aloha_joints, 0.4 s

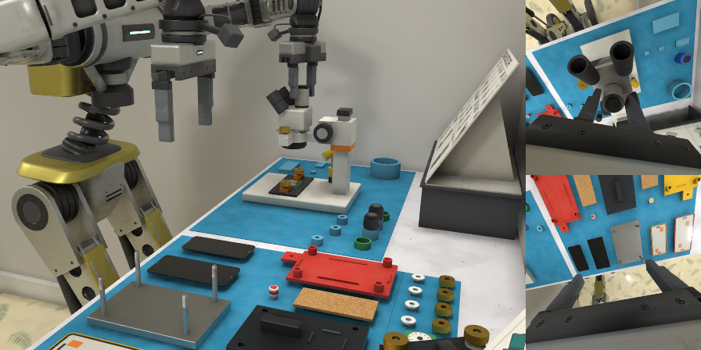R joints 94 68 -76 114 -81 105 -132, 380 -300 1037, 0 0 -100, 0 -100 0, 110. L joints 106 64 -97 116 99 -94 -157, 388 265 1007, 1 0 -100, 49 87 1, 43. Torso joints 398. Base. Camera 774 -1021 1211, -34 89 -30, 93 36 1
[1.855, 1.111, -1.685, 2.026, 1.736, -1.633, -2.743, 0.39, 1.645, 1.187, -1.332, 1.992, -1.415, 1.839, -2.311, 1.00, 0.398, 0.000, 0.000, 0.000]

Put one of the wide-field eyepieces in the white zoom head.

[1.888, 1.097, -1.653, 2.003, 1.778, -1.684, -2.742, 0.39, 1.645, 1.187, -1.332, 1.992, -1.415, 1.839, -2.312, 1.00, 0.398, 0.000, 0.000, 0.000]
